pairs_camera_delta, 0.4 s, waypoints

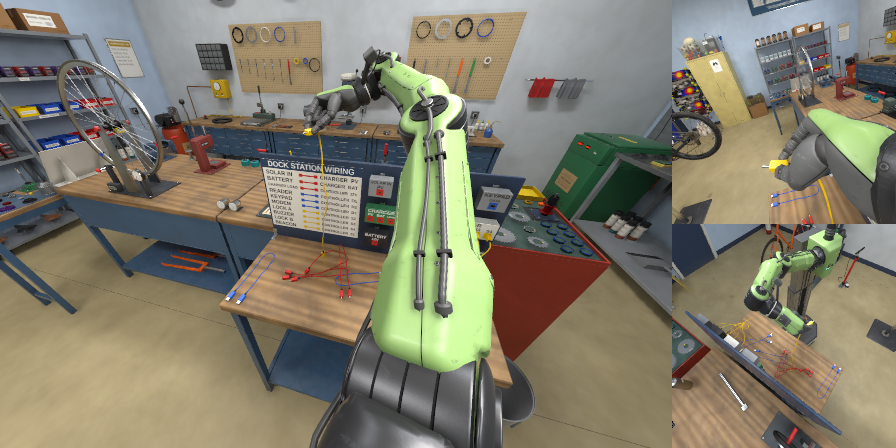R -61 -241 565, -52 85 -5, -75 -43 51, 0, tips 14 37 123, 16 59 125, 7 45 63, -10 44 56. Base. Head -60 36. Camera 714, 0 -81 -58

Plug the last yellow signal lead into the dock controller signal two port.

position x=-4 y=-4 z=+3 rotation rx=+1.0 ry=+0.8 rz=+0.6 thumb thumb_x=+7 thumb_y=+39 thumb_z=-23 index index_x=+9 index_y=-39 index_z=-25 middle middle_x=+0 middle_y=+0 middle_z=-1 ring ring_x=+0 ring_y=+0 ring_z=+0 | base forward=+0 left=+0 turn_left=+0.0
